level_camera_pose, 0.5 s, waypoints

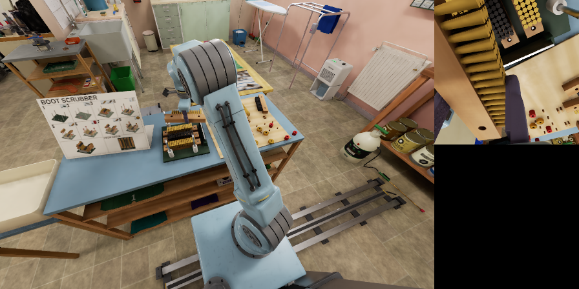R -137 465 573, -1 100 1, 0 -1 100, 59. Base. Head -19 52. Camera 665, 0 78 62, 100 0 0
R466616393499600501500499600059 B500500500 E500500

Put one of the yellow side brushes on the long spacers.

R456621375499600500476500597049
